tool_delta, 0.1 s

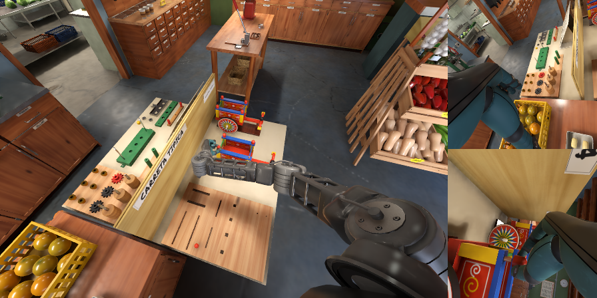R -32 733 531, 69 54 48, -56 -2 83, 6, tips 16 32 125, 16 61 126, 7 45 65, -10 42 58. L -463 265 -193, 0 100 0, 33 0 -94, 96, tips 15 12 123, 21 -106 124, 4 -106 125, -13 -107 122. Base. Head -48 55. Camera 1806, 0 81 58, 100 0 0

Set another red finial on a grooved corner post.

R505500502500500500494t501506499i501494499m500500500r500500499 L500500500 B500500500
